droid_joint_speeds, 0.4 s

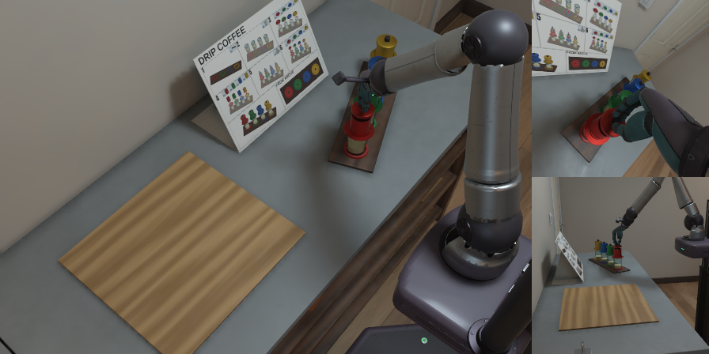R joints 32 27 7 113 -75 20 94, 490 -246 1057, 1 0 -100, 61 -79 0, 7, tips 15 35 124, 24 57 126, 6 57 125, -10 43 56, -22 42 51. Torso joints 804. Base. Camera -11 747 2180, 39 -46 -80, -76 -65 0

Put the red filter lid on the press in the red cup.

[-0.04, 0.04, -0.04, 0.02, -0.17, -0.02, 0.19, 1.00, 0.000, 0.000, 0.000, 0.000, 0.000, 0.000, 0.000, 0.000, 0.000, 0.000, 0.000, 0.000, 0.000, 0.000, 0.000, 0.001, 0.000, 0.000, 0.000]
